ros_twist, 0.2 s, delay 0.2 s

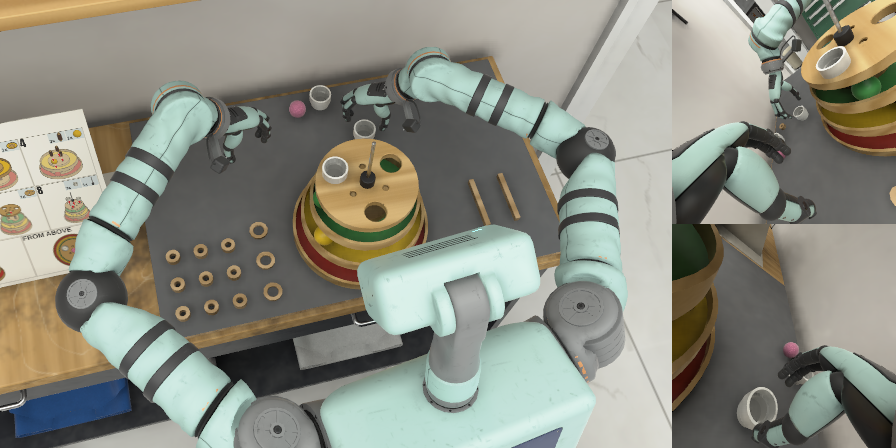R 661 -143 72, 0 0 -100, 68 73 0, 54, tips 13 6 105, 20 73 105, 5 73 105. L 611 106 184, 0 0 -100, -39 92 0, 53, tips 13 -6 105, 20 -72 106, 5 -71 105. Base. Camera -42 256 1226, 40 -20 -89, -36 -93 5

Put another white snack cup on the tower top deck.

right_twist: {linear: {x: 0.002, y: -0.003, z: -0.073}, angular: {x: 0.00, y: 0.00, z: 0.00}}
right_gripper: {position: 0.043}
right_thumb: {thumb_x: 0.000, thumb_y: 0.000, thumb_z: 0.000}
right_index: {index_x: 0.000, index_y: 0.000, index_z: 0.000}
right_middle: {middle_x: 0.000, middle_y: 0.000, middle_z: 0.000}
left_twist: {linear: {x: 0.000, y: 0.000, z: 0.000}, angular: {x: 0.00, y: 0.00, z: 0.00}}
left_gripper: {position: 0.053}
left_thumb: {thumb_x: 0.000, thumb_y: 0.000, thumb_z: 0.000}
left_index: {index_x: 0.000, index_y: 0.000, index_z: 0.000}
left_middle: {middle_x: 0.000, middle_y: 0.000, middle_z: 0.000}
cmd_vel: {linear: {x: 0.000, y: 0.000}, angular: {z: 0.00}}
